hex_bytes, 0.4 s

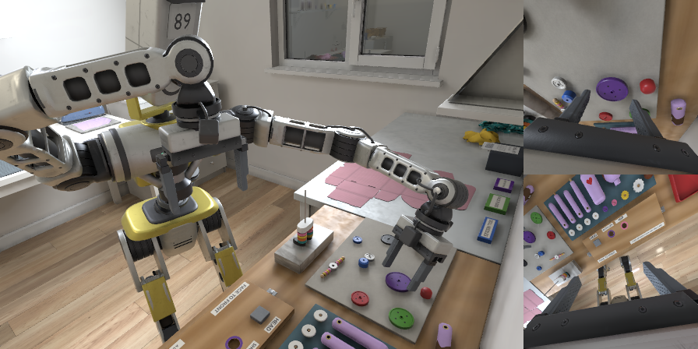R -100 263 463, 0 100 0, -85 0 -53, 110. L 283 551 560, -41 90 -15, 34 0 -94, 71. Base. Camera 1369, -3 45 89, 100 6 0

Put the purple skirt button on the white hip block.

80080080080080080000083D8028808008008005B5800800800
